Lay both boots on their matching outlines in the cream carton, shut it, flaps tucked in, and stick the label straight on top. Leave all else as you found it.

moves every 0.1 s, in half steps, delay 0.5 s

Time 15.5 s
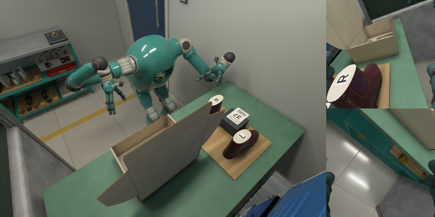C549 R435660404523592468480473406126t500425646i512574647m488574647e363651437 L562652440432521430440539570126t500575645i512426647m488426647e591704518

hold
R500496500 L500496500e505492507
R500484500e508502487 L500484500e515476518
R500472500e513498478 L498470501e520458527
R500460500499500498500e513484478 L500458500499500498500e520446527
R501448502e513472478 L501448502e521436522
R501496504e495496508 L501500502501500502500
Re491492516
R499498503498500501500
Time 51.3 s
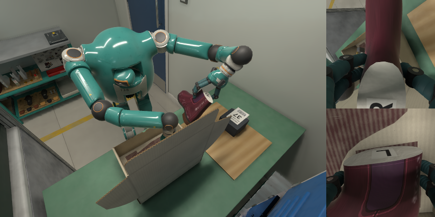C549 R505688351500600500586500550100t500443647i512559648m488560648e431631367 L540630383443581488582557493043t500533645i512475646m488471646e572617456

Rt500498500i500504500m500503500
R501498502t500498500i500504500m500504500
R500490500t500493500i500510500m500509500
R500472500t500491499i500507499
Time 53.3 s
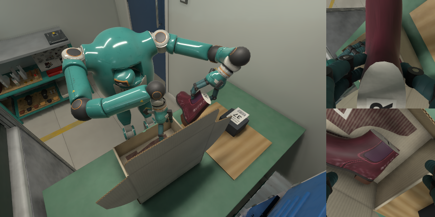C549 R499653360520597488504512599122t500430645i512569647m488568647e416617355 L537630382443581488582557493043t500533645i512475646m488471646e571618455

R478462538447412494500 L462498482
R481466537443416495500 L459500481500502500500
R487468534439418497500 L456498480
R489472534437422497500 L456498480e489496476
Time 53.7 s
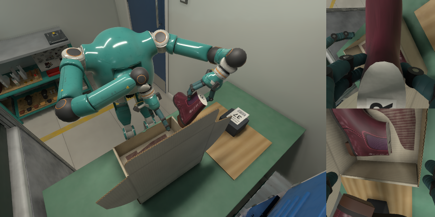C549 R494645367535592481447536576122t500430645i512569647m488569647e408613352 L532630380442581489582557492043t500533645i512475646m488471646e571618453

R490478531441430496500 L461500480
R492484526454448495500 L470498487
R493490517470468498500 L480500492
R497494510485484499500 L492498496501502502500
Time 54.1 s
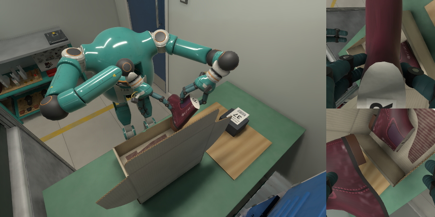C549 R490636376557578472419559499122t500430645i512569647m488569647e397606350 L522630375443581490582557492043t500533645i512475646m488471646e567619446

hold
L500496500
hold
hold
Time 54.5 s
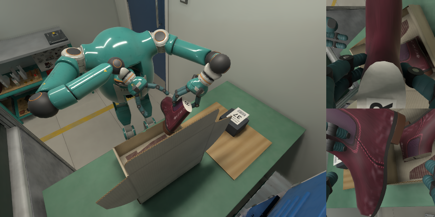C549 R489632381570566472430552451122t500430645i512569647m488569647e391603350 L516631372443581490582557492043t500533645i512475646m488471646e566619442

hold
R508506497
R516512496 L500498500
R527522492 L499498498
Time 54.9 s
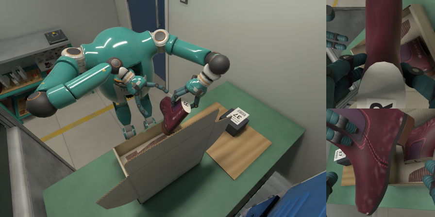C549 R488632382571565472433550446122t500430645i512569647m488569647e390602350 L515631372442581490582557491043t500533645i512475646m488471646e565619441

R537528491t500504500i500496500m500496500 L497496497
R542532491t500512500i500488500m500489500 L497496497500502500500
R542530493501500497500m500489500
R540530494t500509500i500489500m500489500
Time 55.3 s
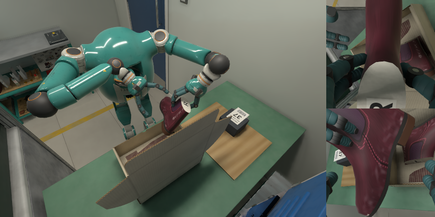C549 R490633381571565472433551446122t500430645i512569647m488569647e391603350 L515631372442581490582557491043t500533645i512475646m488471646e565619441

R537526495t500506500i500489500m500489500
R530520495t500493500i500489500m500489500
R522514496i500501500m500489500 Lt500475493i500517493
R515504499m500489500
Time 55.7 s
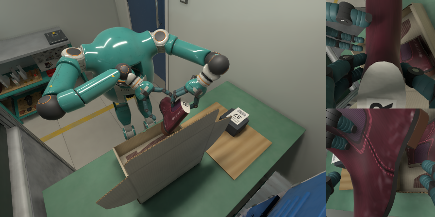C549 R499639379571565472433551447104t500439646i512560647m488560647e398608350 L515631371442581491582557491043t500533645i512475646m488471646e565619440

R509498501t500513501i500493501m500496500
R504496499t500526501i500482500m500490500
R504494499t500534499i500475499m500484498
Rt500525499i500475499m500482498
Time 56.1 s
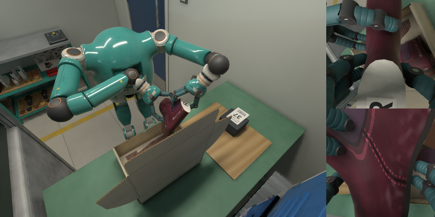C549 R505644378571565473433552447095t500439646i512553647m488549647e402611351 L515631371443581491582557491043t500533645i512475646m488471646e565619440

R504494499t500526498i500471498m500478497
R502494499t500524498i500470497m500478497
R502494499
hold
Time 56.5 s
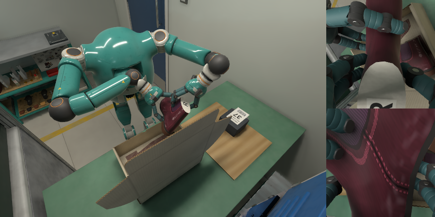C549 R507644378571565473433552447085t500447646i512553647m488545647e404611351 L515630371443581491582557491042t500533645i512475646m488472646e565619440

hold
hold
hold
R499494496 L496502501t500487498i500509498m500510498
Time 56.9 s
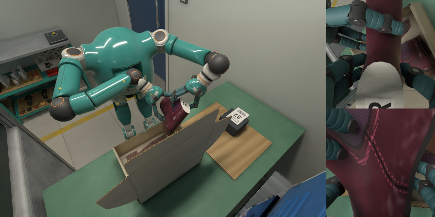C549 R507643378571565472433551447081t500450646i512552647m488543647e404611351 L515630371443581491582557491043t500533645i512475645m488471646e565619440

R496494495e490488497 L496502499t500501500i500501500m500501500
R493492492499498498500e486480497 L492500496t500501500i500499500m500499500
R490490491e483478495 L489498493t500502500i500498500m500498500
R488490491e482484496 L487496492t500502500i500497500m500496500
R487490492 L488494491t500507500i500489500m500491500
R487488494 L491490493t500513500i500484500m500486499
R487492494 L498486494t500511500i500486501m500489500
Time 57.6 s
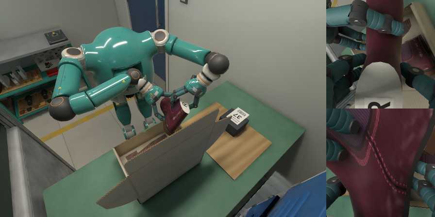C549 R507643378571565472433551447078t500451646i512550647m488542647e403609351 L514630371442581491582557491046t500535645i512473646m488470647e564619440

R490494495i500475498m500483498 L510470498t500504500m500494500
R492496495 L522456501t500499500
R494498494501502502500 L531448504497500497500i500499500
R495500493501506504500 L533448503495502493500t500496500i500504500m500504500e506454504
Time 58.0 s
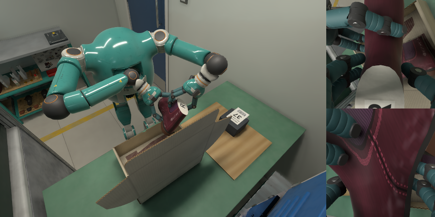C549 R505641376572564473433552446077t500450646i512549647m488540646e399606350 L512629369442581491582557491057t500540645i512468646m488464647e563618437

R493504486506518506500 L525460499489504481500t500488500i500512500m500512500e504450505
R489510476513530512500 L514474493480506467500t500488500m500512500e504450511
R484514468519542518500 L505488485469506456500t500488500i500512500m500512500e506452517
R477520461523552523500 L499500479465504451500t500488500i500512500m500512500e505466513
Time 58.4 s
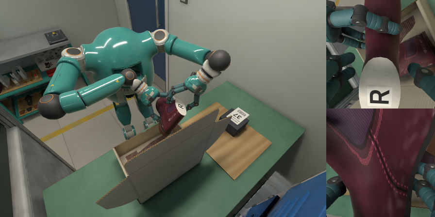C549 R503641374572564473433552446077t500450646i512549647m488540647e397605350 L515622369442581491582557490073t500546645i512456647m488456647e563613436

R472522459526554525500 L497502475467496455500t500498500i500501500m500501500
R470520458529552526500 L498500471469486460500t500493499i500506499m500506499
R467520457530548530500 L497498469469478469500t500497500i500504500m500504500
R464520460531544533500 L495494470471472479500t500495500
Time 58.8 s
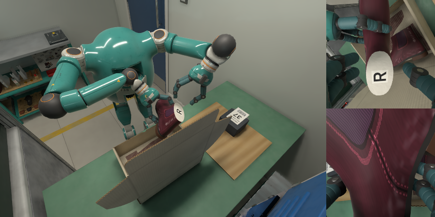C549 R501643370561572467422550462077t500450646i512549647m488540647e401604351 L520614367457589482590540482053t500536645i512466647m488466647e564602438

R460522459534542535500 L497492469471466491500t500498500i500502500m500502500
R458522460536536534500 L497492469472460499500t500488497i500509498m500509498
R455522463538530533500 L499492473476458504500t500499500i500501500m500501500
R457520469539524531500 L498488477478460510500t500495499i500505499m500505499
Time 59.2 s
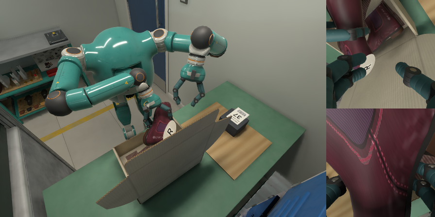C549 R494648361532588466407536506077t500450646i512549647m488540647e407603352 L520615361489590458598504482039t500528645i512473647m488473646e564598439

R467514478532516523500 L498490484484470510500t500504502i500497501m500497501
R478508487520510514500e507500502 L498494490490480508500t500503501
R489502493e503494501
Re500494500
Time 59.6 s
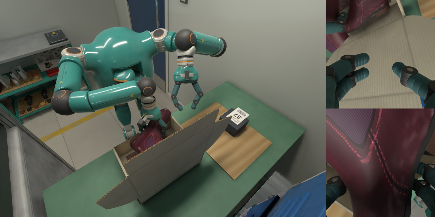C549 R485654353500599487408505539077t500450646i512548647m488539647e411605353 L520613354508580440600497509025t500521644i512479646m488479646e563598436

L500498500498500501500
L500502500
R502498499500500500500
hold
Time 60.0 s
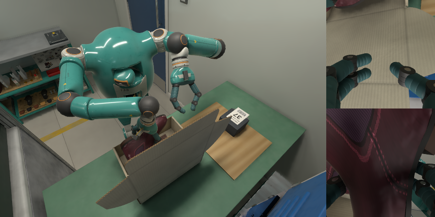C549 R478657349485599509414483547077t500450646i512548647m488539647e412606354 L520611350516574435596505529028t500523645i512478647m488478646e561599434

hold
R499504504497500503500 L508498499497494499500
R500516506496500508500 L519496495490488497500
R502532510493500511500 L528492490482478498500
